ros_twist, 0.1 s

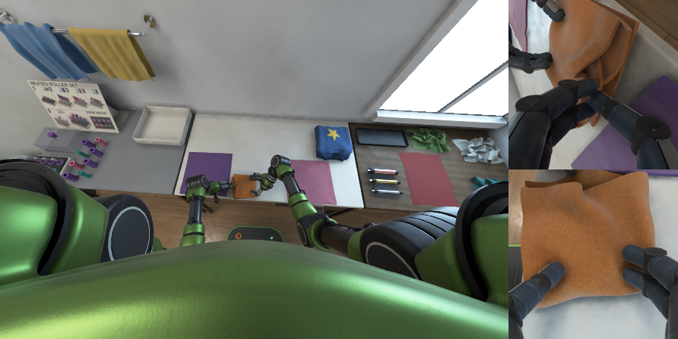R 401 29 813, 7 62 -78, 99 5 13, 53, tips 0 -36 146, 12 35 147, -12 35 146. L 386 152 817, 33 -71 -62, -27 56 -78, 0, tips 0 3 145, 12 -4 147, -12 -3 146. Base. Head 3 66. Camera 92 4 1730, 41 2 -91, 5 -100 0

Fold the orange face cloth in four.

right_twist: {linear: {x: 0.000, y: 0.000, z: 0.000}, angular: {x: 0.00, y: 0.00, z: 0.00}}
right_gripper: {position: 0.054}
right_thumb: {thumb_x: 0.000, thumb_y: 0.000, thumb_z: 0.000}
right_index: {index_x: 0.000, index_y: 0.000, index_z: 0.000}
right_middle: {middle_x: 0.000, middle_y: 0.000, middle_z: 0.000}
left_twist: {linear: {x: -0.031, y: -0.012, z: 0.001}, angular: {x: 0.03, y: 0.01, z: 0.11}}
left_gripper: {position: 0.000}
left_thumb: {thumb_x: 0.000, thumb_y: 0.000, thumb_z: 0.000}
left_index: {index_x: 0.000, index_y: 0.000, index_z: 0.000}
left_middle: {middle_x: 0.000, middle_y: 0.000, middle_z: 0.000}
cmd_vel: {linear: {x: 0.000, y: 0.000}, angular: {z: 0.00}}
head: {pan: 0.00, tilt: 0.00}
